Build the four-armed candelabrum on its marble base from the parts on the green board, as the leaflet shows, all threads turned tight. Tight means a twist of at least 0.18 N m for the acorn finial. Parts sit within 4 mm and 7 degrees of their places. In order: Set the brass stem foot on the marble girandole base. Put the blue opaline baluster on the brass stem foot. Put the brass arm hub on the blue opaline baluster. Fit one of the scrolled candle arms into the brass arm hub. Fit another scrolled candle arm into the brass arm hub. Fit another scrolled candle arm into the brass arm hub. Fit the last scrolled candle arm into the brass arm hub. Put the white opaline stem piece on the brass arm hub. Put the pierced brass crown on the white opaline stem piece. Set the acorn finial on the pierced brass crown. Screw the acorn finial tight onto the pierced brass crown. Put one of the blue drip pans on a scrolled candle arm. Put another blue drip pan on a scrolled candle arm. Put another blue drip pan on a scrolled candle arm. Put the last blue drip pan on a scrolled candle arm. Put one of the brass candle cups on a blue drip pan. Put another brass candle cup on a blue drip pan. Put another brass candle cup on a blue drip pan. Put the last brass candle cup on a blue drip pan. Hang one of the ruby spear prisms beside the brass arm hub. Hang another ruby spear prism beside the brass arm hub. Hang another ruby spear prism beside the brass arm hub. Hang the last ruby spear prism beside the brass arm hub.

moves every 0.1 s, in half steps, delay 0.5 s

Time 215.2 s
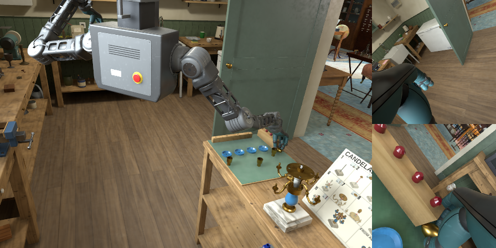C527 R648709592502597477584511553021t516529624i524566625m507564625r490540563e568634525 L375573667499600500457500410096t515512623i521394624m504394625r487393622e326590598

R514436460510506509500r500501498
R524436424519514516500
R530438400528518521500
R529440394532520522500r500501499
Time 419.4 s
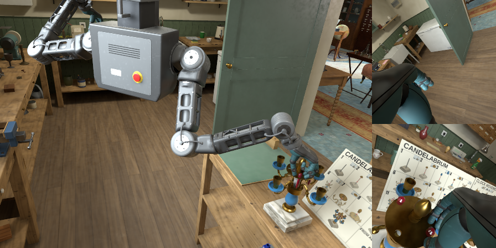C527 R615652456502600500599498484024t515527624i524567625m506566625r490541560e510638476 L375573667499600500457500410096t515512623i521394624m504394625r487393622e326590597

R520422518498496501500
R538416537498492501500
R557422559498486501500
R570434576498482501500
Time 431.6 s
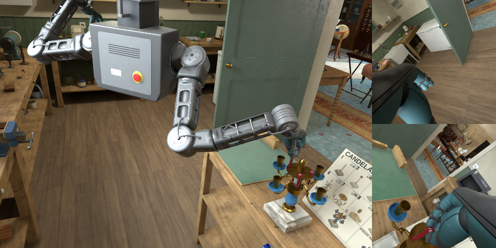C527 R610640469523597494562490578007t515536625i524559626m506557625r490542558e507629465 L375573667499600500457500410096t515512623i521394624m504394625r487393622e326590597

R500520500
R500518500
R500516500
R500510500
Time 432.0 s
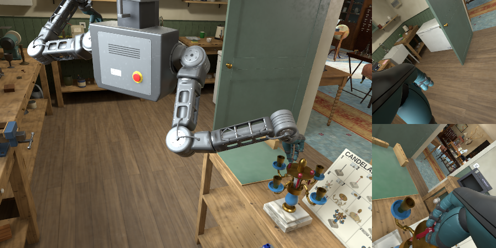C527 R610645469523597494562490578007t515536625i524559626m506557625r490542558e505631467 L375573667499600500457500410096t515512623i521394624m504394625r487393622e326590597

hold
hold
hold
Rt500502499i499498499
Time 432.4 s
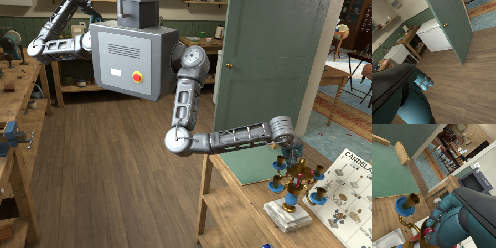C527 R610650469523597494562490578007t515536625i524559626m506557625r490542558e505632468 L375573667499600500457500410096t515512623i521394624m504394625r487393622e326590597

Rt500499500i500499500m500499500
Rt500498500i500502500m500502500
Rt500496500i500505500m500505500
Rt500491500i500509500m500510500r500499502
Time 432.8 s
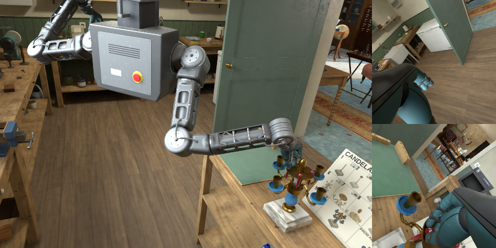C527 R610652469523597495562490578007t515536625i524559626m506557625r490542558e504632469 L375573667499600500457500410096t515512623i521394624m504394625r487393622e326590597

Rt500493500i500506500r500499505
Rt500495500r500499505
Rt500497500r500499505
Rt500499500i500499500m501500500
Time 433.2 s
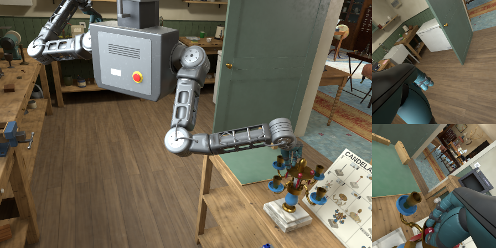C527 R610651469523597495562490578009t515535625i524560626m506557625r490542558e504632469 L375573667499600500457500410096t515512623i521394624m504394625r487393622e326590597

Rr500499502
R498488501t500501500r500500501
R492464501r500500501
R492436501
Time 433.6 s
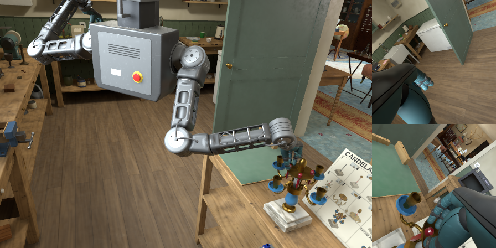C527 R610651469523597495562490578025t515527625i524567626m506566625r490541562e504632469 L375573667499600500457500410096t515512623i521394624m504394625r487393622e326590597

R494412500
R498402501
R498404501
R498428501
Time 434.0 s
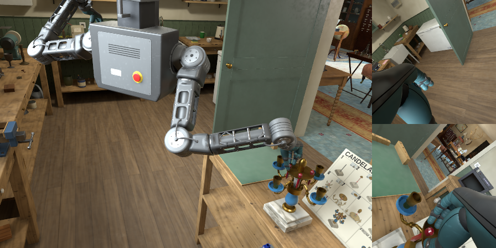C527 R610651469523597495562490578025t515526624i524566626m507566625r490540565e504632469 L375573667499600500457500410096t515512623i521394624m504394625r487393622e326590597

R500464500
hold
hold
hold
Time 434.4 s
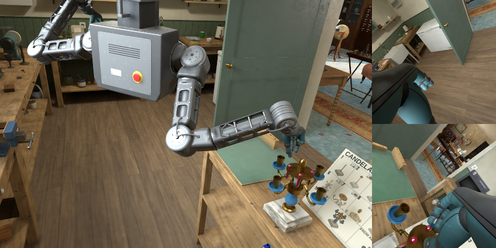C527 R609634469523597494562490578024t515527624i524566626m507566625r490540566e506628463 L375573667499600500457500410096t515512623i521394624m504394625r487393622e326590597

hold
hold
hold
hold
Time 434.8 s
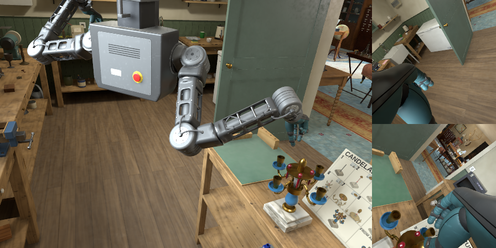C527 R609625469523597494562490578024t515527624i524566626m507566625r490540566e509624460 L375573667499600500457500410096t515512623i521394624m504394625r487393622e326590597

hold
hold
hold
hold
